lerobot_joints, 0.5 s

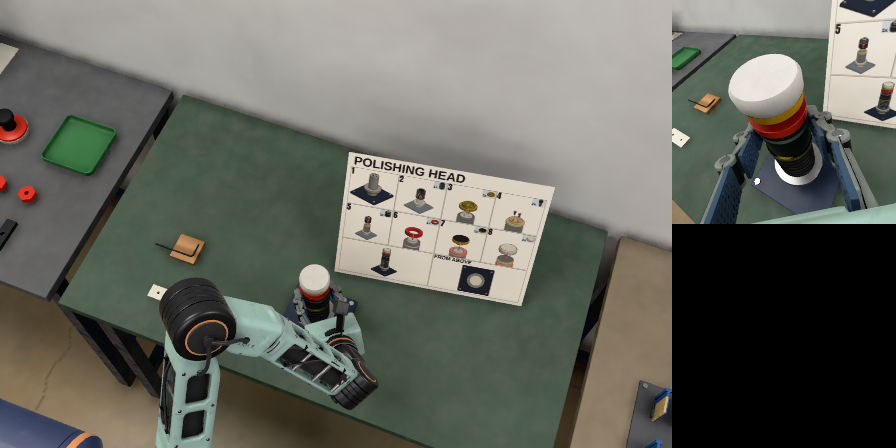R joints -5 28 -58 137 95 78 32, 458 -124 155, 75 40 -52, 47 -88 0, 55. Torso joints 305. Base. Camera -153 -289 1614, 47 10 -88, 20 -98 0
{"j1.pos": -4.8, "j2.pos": 27.7, "j3.pos": -58.4, "j4.pos": 136.9, "j5.pos": 94.6, "j6.pos": 78.0, "j7.pos": 32.4, "grip.pos": 40, "t1.pos": 304.9, "forward.pos": 0.0, "left.pos": 0.0, "turn_left.pos": 0.0}

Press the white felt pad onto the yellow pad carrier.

{"j1.pos": -4.5, "j2.pos": 28.3, "j3.pos": -57.9, "j4.pos": 136.9, "j5.pos": 94.9, "j6.pos": 77.8, "j7.pos": 32.1, "grip.pos": 32, "t1.pos": 304.3, "forward.pos": 0.0, "left.pos": 0.0, "turn_left.pos": 0.0}
